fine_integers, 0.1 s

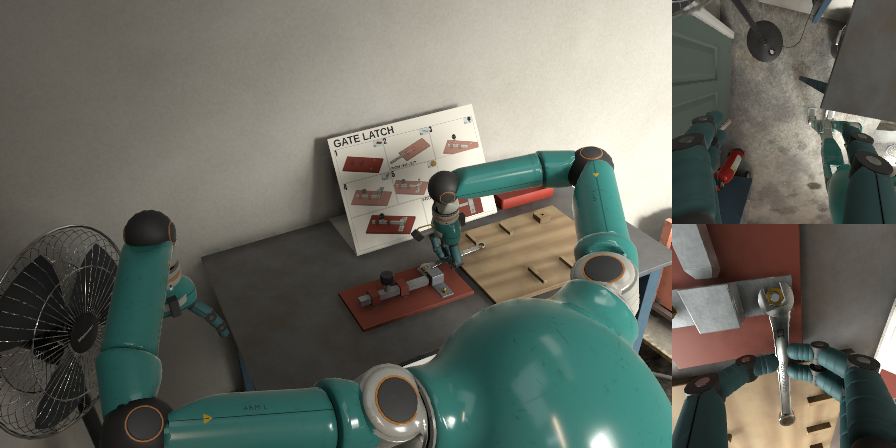R 513 -250 25, 12 -18 -98, 97 -19 15, 7, tips 0 -14 130, 12 11 131, -12 11 131. L 400 423 206, 0 0 -100, 0 -100 0, 126, tips 0 75 145, 12 -74 147, -12 -74 147. Base. Camera -406 544 942, 73 -40 -55, -51 -86 -7
51315,-24968,2532,22754,18425,-260,733,0,-1368,12974,1152,1087,13128,-1151,1063,13122,39991,42257,20597,-31410,1,24,12610,0,7514,14544,1151,-7404,14655,-1152,-7405,14655,0,0,0

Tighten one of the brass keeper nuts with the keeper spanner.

51425,-25060,2632,22427,18818,-206,0,0,-452,12401,1151,219,12653,-1152,60,12517,39938,42251,20657,-31413,-1,4,12610,0,7514,14544,1151,-7404,14655,-1151,-7405,14655,-2,1,-1
